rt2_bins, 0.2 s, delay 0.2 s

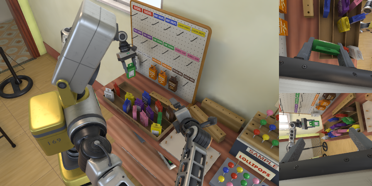R 405 -126 355, 23 85 -47, 26 -52 -81, 110. L 393 407 197, 9 -41 -91, -98 -21 0, 55. Base. Camera 62 -569 1002, 26 66 -70, 92 -38 -1

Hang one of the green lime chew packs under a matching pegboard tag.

0 128 128 128 128 128 128 0 144 126 141 128 128 196 137 128 128 128
